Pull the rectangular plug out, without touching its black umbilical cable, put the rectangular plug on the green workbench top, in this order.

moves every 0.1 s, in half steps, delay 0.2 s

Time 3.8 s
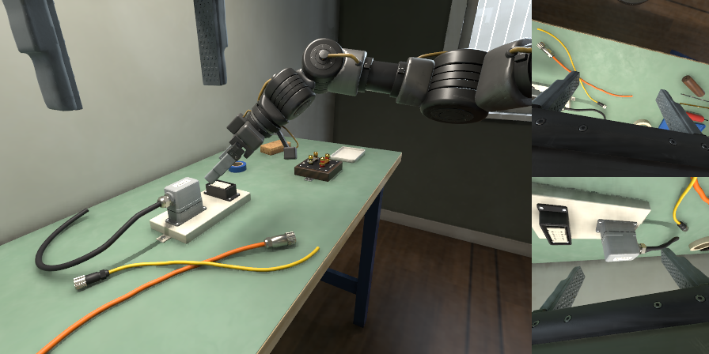C523 R472559393428569506491499400110e582519374 L481507299500600500444500417110e503418235

R495504501
hold
hold
R493506500
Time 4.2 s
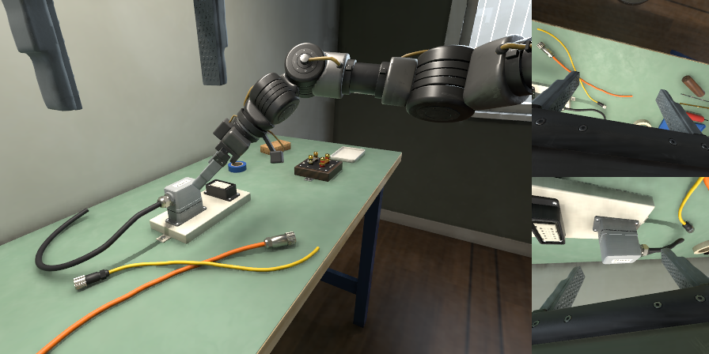C523 R466561394430571507491500400110e574517372 L481507299500600500444500417110e503418235

R485516503500500500494
R473528503
R465538505500500500492
R458544505
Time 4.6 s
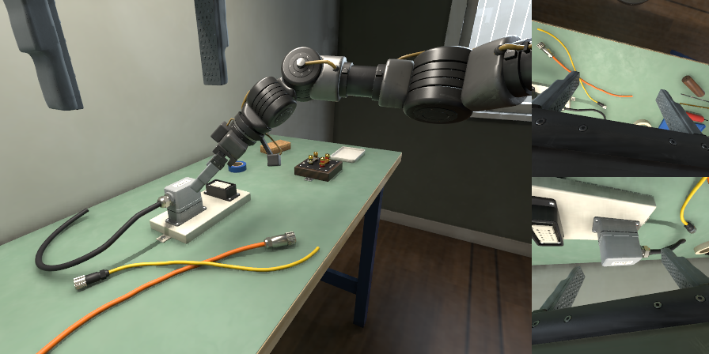C523 R464564394430571507491500400108e572518371 L481507299500600500444500417110e503418235

R456546504
R461538503
R470530503
R477522503
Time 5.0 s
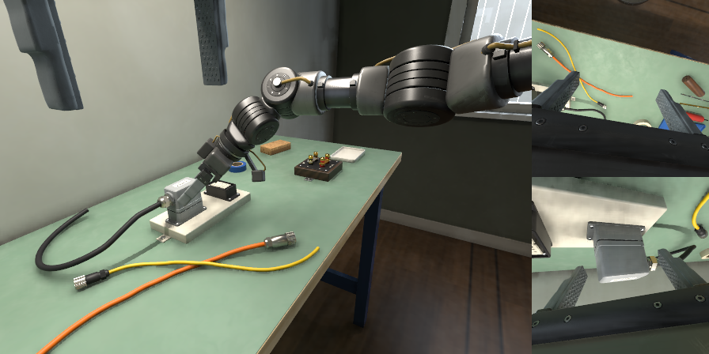C523 R455573395430571506491500400102e560517364 L481507300500600500444500417110e503418235

R485514503
R493506500
hold
hold
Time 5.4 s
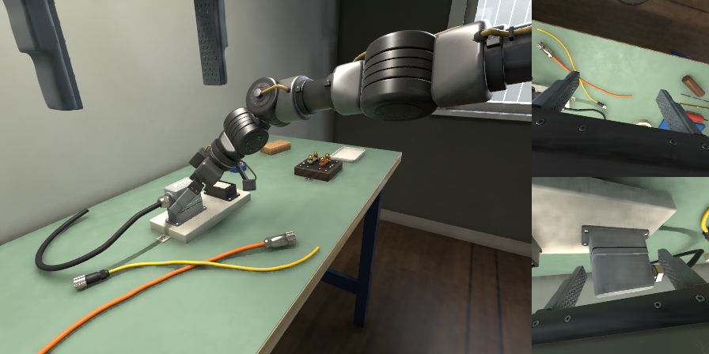C523 R451577396429571506491500400102e548512355 L481507299500600500444500417110e503418235

R501500503500502500460
R500500500500502500460
R498500499500500500460
R500498500500500500460
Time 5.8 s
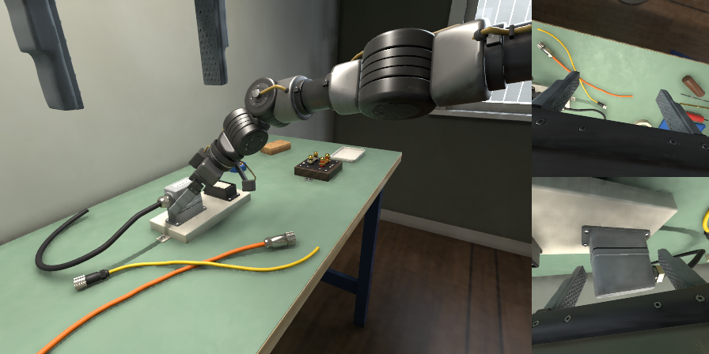C523 R451577396430571507490500400102e547512354 L481507300500600500444500417110e503418235

R500498500500500500460
R500498500500500500490
R500498500500500500490
R500498500500500500490
